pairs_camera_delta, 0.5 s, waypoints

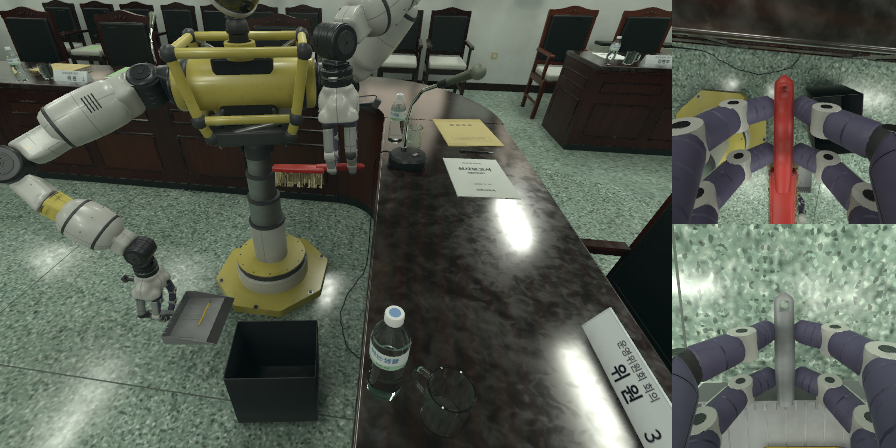R -734 370 1459, -7 81 59, 6 -58 81, 15, tips 30 -20 234, 29 21 234, -29 22 234, -29 -20 234. L 21 -180 1056, 7 81 59, -7 59 -80, 15, tips 30 20 234, 29 -21 234, -29 -21 234, -29 20 234. Camera 1359, 1 -81 -59

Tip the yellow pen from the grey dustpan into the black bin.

R: position x=+15 y=-66 z=-87 rotation rx=+0.3 ry=-1.9 rz=+1.5 grip=-15 thumb thumb_x=+0 thumb_y=+18 thumb_z=-8 index index_x=+0 index_y=-28 index_z=-12 middle middle_x=+0 middle_y=-28 middle_z=-12 ring ring_x=+0 ring_y=+26 ring_z=-12 | L: position x=-1 y=-2 z=-1 rotation rx=+0.0 ry=-0.7 rz=+1.0 grip=-15 thumb thumb_x=+0 thumb_y=-19 thumb_z=-9 index index_x=+0 index_y=+27 index_z=-12 middle middle_x=+0 middle_y=+27 middle_z=-12 ring ring_x=+0 ring_y=-26 ring_z=-12
